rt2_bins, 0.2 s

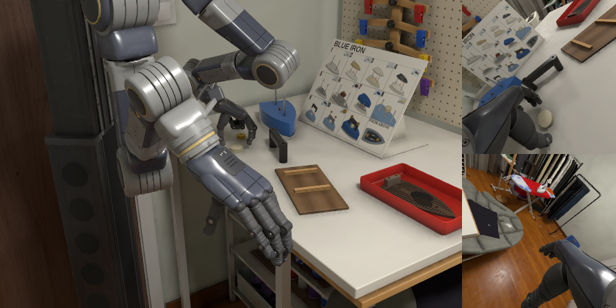R 302 -420 1040, 0 0 -100, 94 -34 0, 96, tips 15 -12 123, 21 106 124, 4 106 125, -13 107 122, -28 104 102. L 163 373 851, 0 0 -100, -95 -32 0, 64, tips 15 -8 125, 23 -85 126, 6 -89 126, -10 -40 66, -21 -39 60. Base. Camera 394 -1030 1441, -16 90 -41, 99 16 -4

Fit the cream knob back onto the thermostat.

0 128 128 128 128 128 128 0 128 128 128 128 128 128 128 128 128 128 128 128 128 128 128 128 128 119 128 128 128 105 128 124 128 128 128 128 128 128 128 128 128 128 128 128 128 128 128 128
